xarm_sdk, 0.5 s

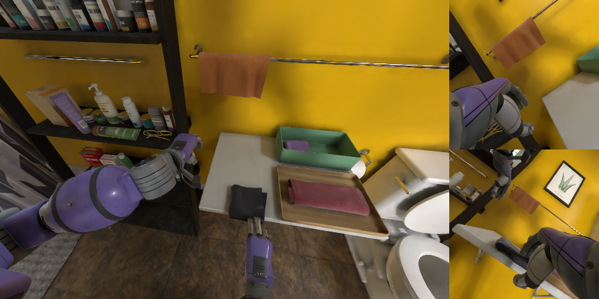R 339 -46 19, 73 1 -69, 69 0 73, 44, tips 15 17 124, 23 76 125, 6 76 125, -10 40 66. L 512 168 161, 48 0 -88, -88 0 -48, 36, tips 15 -21 124, 23 -73 126, 6 -73 125, -10 -40 66. Base. Head 9 45. Camera 174 13 534, 70 11 -70, 16 -99 0
right.set_servo_cartesian([338.9, -46.1, 18.5, 133.3, -0.2, 90.3])
right.set_gripper_position(393)
right.move_thumb(15.1, 16.8, 124.3)
right.move_index(23.2, 76.0, 125.4)
right.move_middle(6.3, 76.5, 125.2)
right.move_ring(-9.8, 40.5, 66.2)
left.set_servo_cartesian([512.4, 167.7, 161.2, -151.1, 0.0, -90.0])
left.set_gripper_position(320)
left.move_thumb(14.8, -21.4, 124.2)
left.move_index(23.5, -72.6, 125.8)
left.move_middle(6.2, -72.6, 125.5)
left.move_ring(-9.8, -40.0, 66.1)
base.move(0.0, 0.0, 0.0)
head.move(9.2, 44.6)

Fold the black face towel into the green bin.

right.set_servo_cartesian([361.3, -35.0, 18.0, 131.0, 0.0, 90.2])
right.set_gripper_position(391)
right.move_thumb(14.8, 16.8, 124.0)
right.move_index(23.2, 75.8, 125.4)
right.move_middle(6.3, 76.9, 124.9)
right.move_ring(-9.8, 40.6, 66.6)
left.set_servo_cartesian([512.4, 167.6, 161.3, -151.1, 0.0, -90.0])
left.set_gripper_position(322)
left.move_thumb(15.0, -21.6, 125.0)
left.move_middle(6.7, -72.1, 125.5)
left.move_ring(-9.9, -40.7, 65.5)
base.move(0.0, -0.2, 0.0)
head.move(9.3, 44.6)
